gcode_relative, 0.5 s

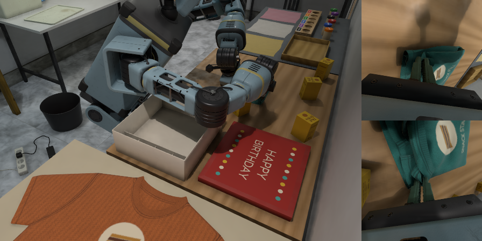R 567 -55 33, 12 47 -88, 29 83 48, 7. L 441 -9 34, 19 45 -87, 28 83 49, 6. Base. Camera 419 -1058 683, -16 75 -64, 98 20 0

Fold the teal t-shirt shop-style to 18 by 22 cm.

T1 G91 G1 X-3.0 Y-8.9 Z-1.9 A-7.2 B2.6 C-0.1 S17.4
T2 G91 G1 X-2.5 Y-8.8 Z-1.9 A-7.4 B2.5 C-0.2 S17.0
